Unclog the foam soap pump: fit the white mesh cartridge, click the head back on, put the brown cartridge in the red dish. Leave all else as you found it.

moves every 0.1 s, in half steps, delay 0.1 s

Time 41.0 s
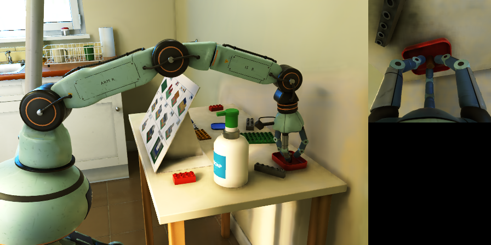C519 R577621495510599501549494587029t500478646i520511646m480511646e486539487

hold
hold
R500480500
R498460499
R487440499
R473428497
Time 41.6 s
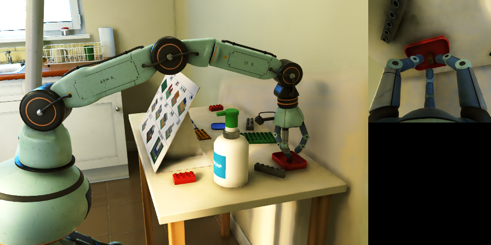C519 R576613494510599501549494587029t500477646i519511646m480512646e484534487

R458426497
R450432496
R456448496
R468468497
R483484499
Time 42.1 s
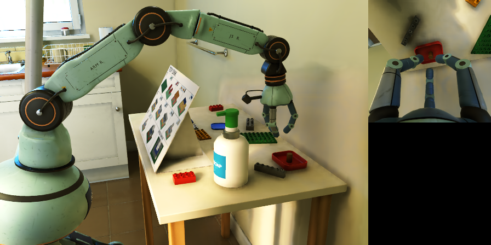C519 R565598493511599501549494587029t500477646i519511646m480512646e473515486

hold
hold
hold
hold
hold
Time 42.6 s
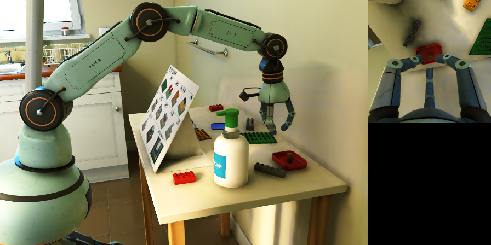C519 R564597493510599501549494587029t500477646i519511646m480512646e473515486

hold
hold
hold
hold
hold
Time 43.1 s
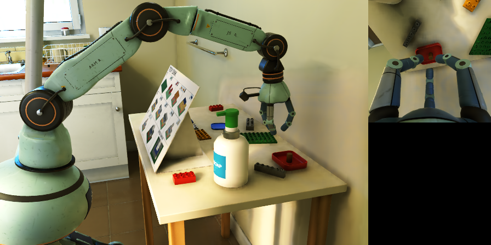C519 R564597493510599501549494587029t500477646i519511646m480512646e473515486

done
